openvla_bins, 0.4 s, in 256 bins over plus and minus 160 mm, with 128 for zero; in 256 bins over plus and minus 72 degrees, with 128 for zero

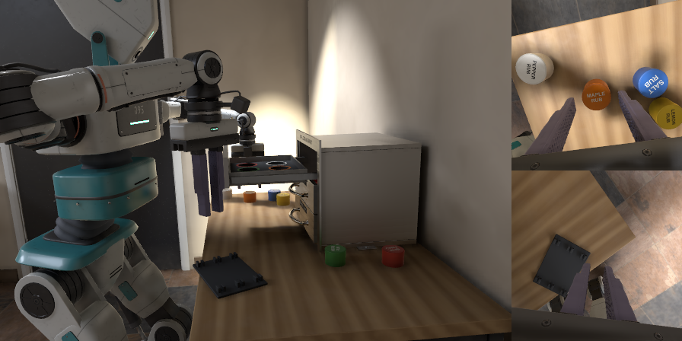R -86 71 717, 4 98 20, -67 18 -72, 22. L -25 58 1487, 4 98 19, 100 -5 2, 70. Base. Camera 417, -4 -98 -20

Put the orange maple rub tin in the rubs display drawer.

128 128 128 128 128 128 44 128 151 132 128 128 128 139 128 128 128
